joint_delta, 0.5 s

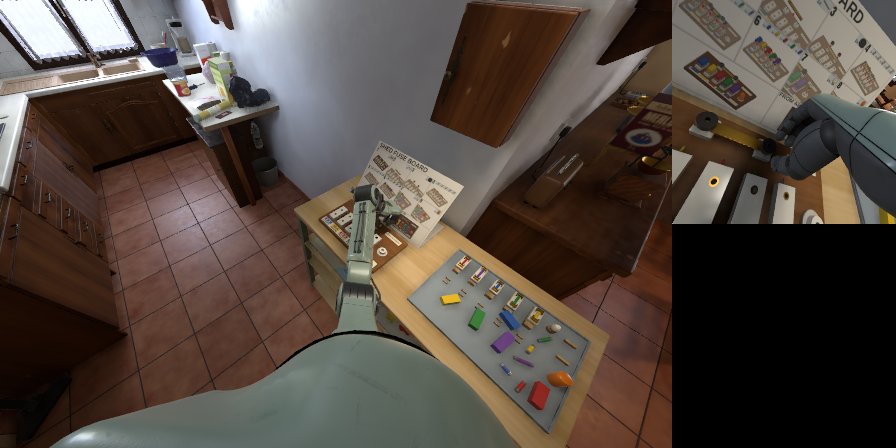R joints -10 33 76 -29 -85 49, 765 34 881, 1 0 -100, 74 -68 0, 27, tips 19 33 149, 31 80 150, 8 79 150, -14 49 80. Torso joints 638. Base. Camera 101 23 1614, 62 21 -76, 32 -95 0

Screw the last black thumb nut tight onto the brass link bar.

R475532446497514513499t501501499i500500499m500501500r500500500 B500500500
